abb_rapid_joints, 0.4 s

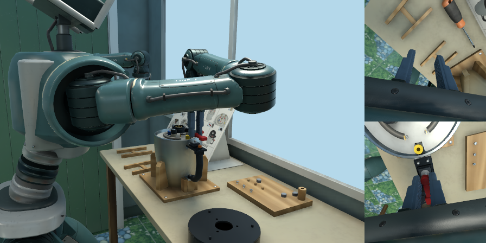R joints 96 31 -81 115 -80 98 -5, 367 -79 988, 0 0 -100, 100 1 0, 15. L joints 135 77 -123 123 -77 94 80, 347 334 986, 0 1 -100, 59 -81 0, 34. Torso joints 340. Base. Camera -63 -829 1207, 45 87 -21, 89 -46 1
T_ROB_R: MoveAbsJ [96.3,31.1,-81.3,115.4,-80.0,98.4,-5.0], vmax, fine, tool0;
T_ROB_R: g_MoveTo 14.9;
T_ROB_L: MoveAbsJ [134.7,76.9,-122.8,123.4,-76.5,94.3,80.2], vmax, fine, tool0;
T_ROB_L: g_MoveTo 34.5;
Set_torso [339.9];
Set_base [0.0,0.0,0.0];

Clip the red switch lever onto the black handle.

T_ROB_R: MoveAbsJ [95.7,31.0,-81.8,115.4,-80.9,97.9,-4.8], vmax, fine, tool0;
T_ROB_R: g_MoveTo 0.0;
Set_base [-0.2,-0.1,0.0];
